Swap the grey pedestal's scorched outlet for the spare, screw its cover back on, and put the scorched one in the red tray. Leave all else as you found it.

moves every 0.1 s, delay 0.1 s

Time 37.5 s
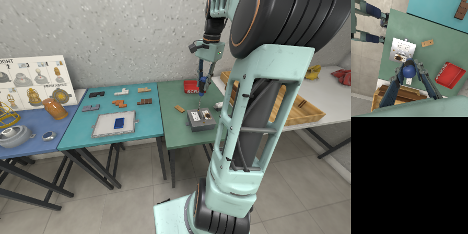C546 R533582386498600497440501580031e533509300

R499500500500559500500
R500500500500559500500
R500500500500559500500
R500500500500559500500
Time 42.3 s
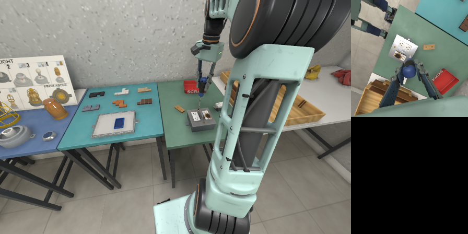C546 R533583386499600497419501558031e533509301

R500496500
R500490500500502500500
R500484499500516499500
R500484499500533499500
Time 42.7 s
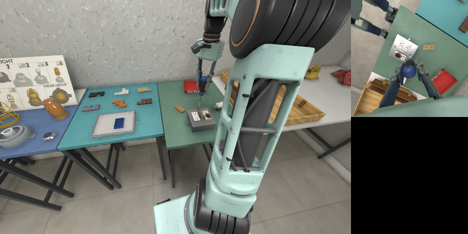C546 R533581386499600497419501559031e533509301

R500485497499546498500
R501486495499553498500
R501487493499557498500
R502489493500557498500
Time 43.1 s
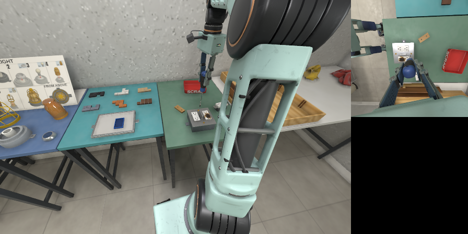C546 R533574385499600496469503595031e531508299

R502491492500558497500
R501494490499558497500
R501496489499557498500
R502497489500558498500
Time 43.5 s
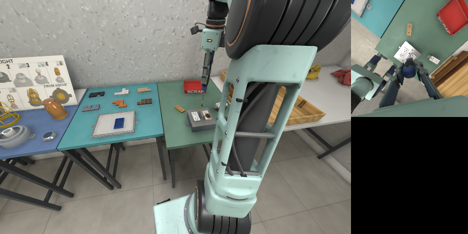C546 R534570381500600497552503586031e529507296

R502498490500557498500
R502499490500557498500
R502500490500558498500
R502500489500558498500
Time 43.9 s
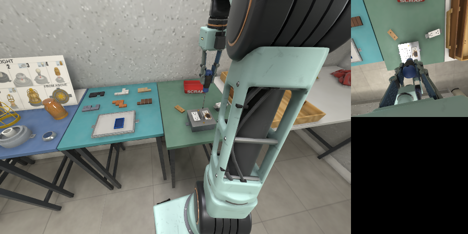C546 R535570376500600497599500516031e528506292

R502501489500558498500
R502502490500557498500
R501503490500557498500
R501504490500558498500
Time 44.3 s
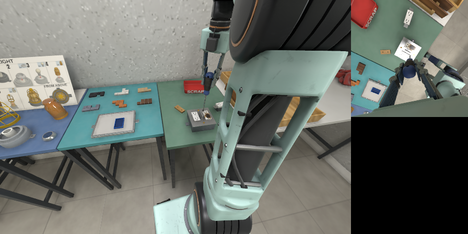C546 R536570372500600497577498436031e527504287

R502504490500558497500
R502504490500558497500
R502505490501558498500
R502506489501558498500
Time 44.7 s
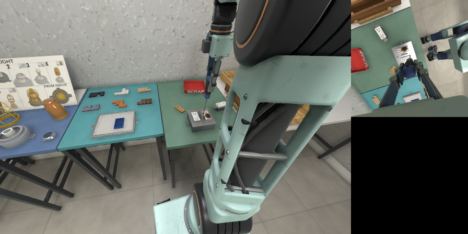C546 R536572368501600496501496400031e527504283

R502507489501558498500
R501509490501557498500
R501510491501552498500
R501510492500544498500
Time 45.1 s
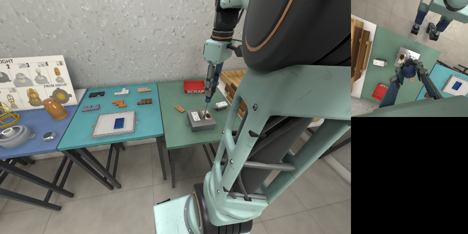C546 R537575363501600497425499434031e527503278

R501508495500531499500
R501507498500519499500
R500504499500510500500
hold
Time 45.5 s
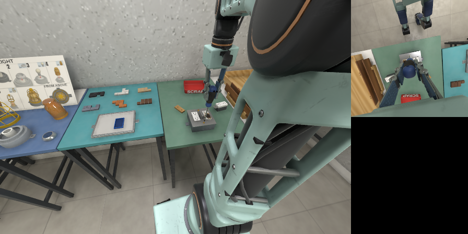C546 R538579361502600497403501477031e527503276

R500499500
hold
hold
hold
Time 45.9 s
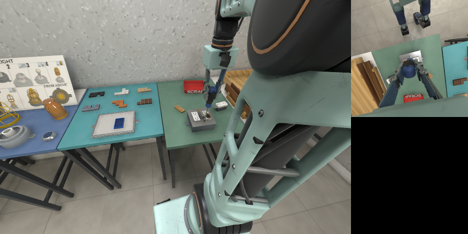C546 R538580361501600497402501480031e527503276

hold
R500503503
R500507506
R500508505
R500506502
R500506500
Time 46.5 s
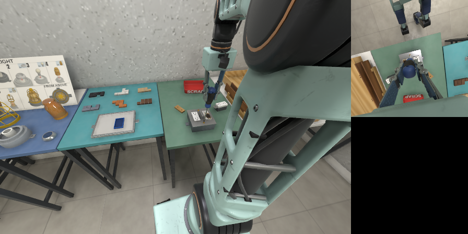C546 R538582362501600496402501480031e527503278

R500506500
hold
hold
R500503501500493500500
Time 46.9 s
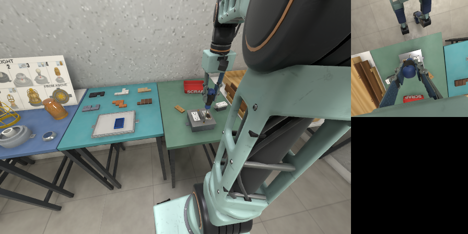C546 R538584363501600497402501480031e527503279

R500503501500483500500
R500503501500466500500
R500503501500451500500
R499503501500443500500
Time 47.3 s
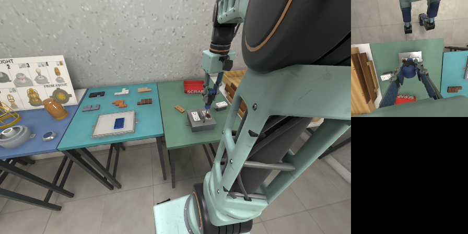C546 R538583363502600497411501455031e527503279

R499503501500443500500
R499503501500442500500
R500503500500442500500
R500503500501441500500
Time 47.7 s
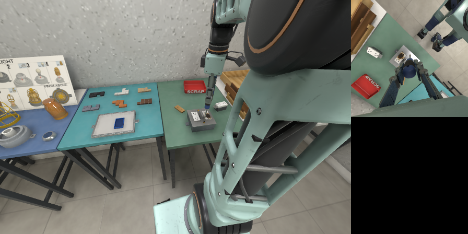C546 R537583363504600499474500404031e527503277

R500503500501442500500
R499503501500442500500
R499503501500442500500
R500503500500442500500
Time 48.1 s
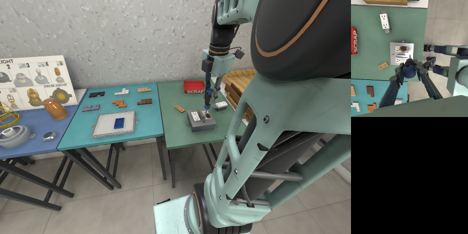C546 R537583363503600503556500417031e527502275

R500503500501442501500
R500503500500442501500
R500503500500442500500
R499503500500441500500
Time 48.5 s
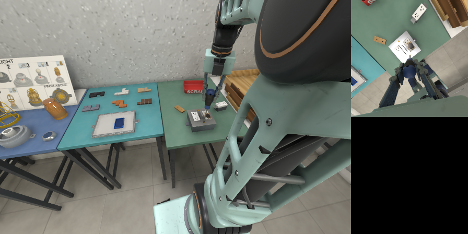C546 R537583363500600504599501488031e528502274

R500503500500442501500
R500503500500442501500
R500503500500442501500
R500503500501442500500
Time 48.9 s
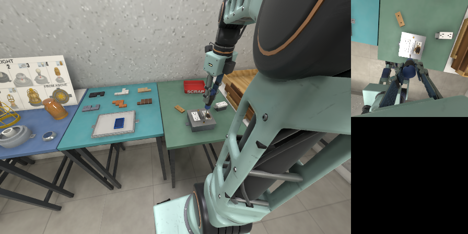C546 R538583362497600502574501568031e528502275

R500503500500441500500
R500503500500441500500
R500503500500442500500
R500503500500442500500
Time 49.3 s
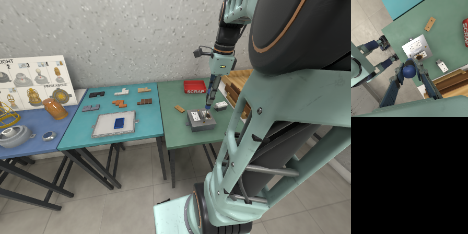C546 R538583362496600499496501600031e528503277

R501503501500444500500
R501503501500459500500
R500503500500475500500
R500503500500488500500
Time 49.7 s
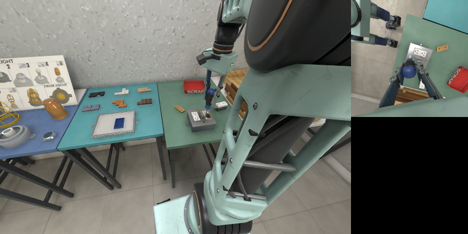C546 R538583363498600497429501570031e528503279

hold
hold
R500500500
R500498500500501500500
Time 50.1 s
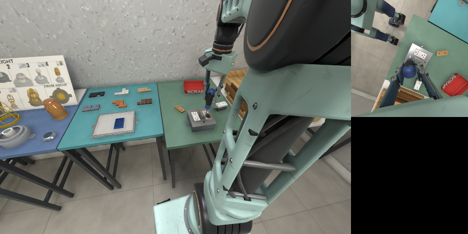C546 R538583363498600497422501562031e528503279

R499498500500509500500
R499498500500521500500
R500499500500538500500
R500500500500551500500
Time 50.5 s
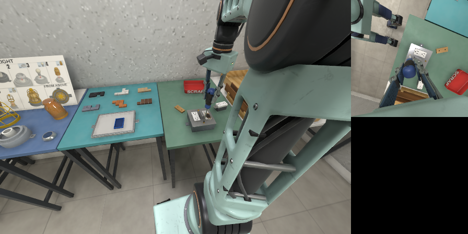C546 R538583362498600497432501573031e528503278

R500500500500558500500
R499499500500560500500
R499499499500559500500
R499500500500559500500
